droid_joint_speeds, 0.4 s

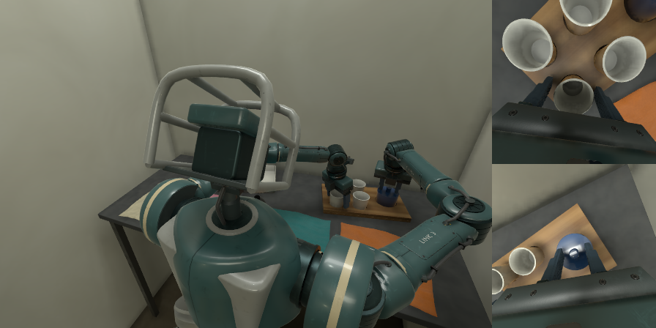R joints 98 35 -95 66 -96 74 -146, 659 -258 84, 37 -2 -93, -3 -100 1, 40. L joints 99 -7 -102 53 99 -74 28, 559 -99 41, 17 -11 -98, -54 -84 0, 78. Torso joints 253. Base. Camera -239 -230 635, 71 50 -49, 54 -84 -6

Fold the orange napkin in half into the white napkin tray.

[0.04, 0.02, 0.01, 0.05, 0.01, 0.04, 0.02, 0.64, 0.07, 0.01, -0.04, 0.03, 0.08, 0.00, 0.01, 0.29, 0.003, 0.000, 0.000, 0.000]
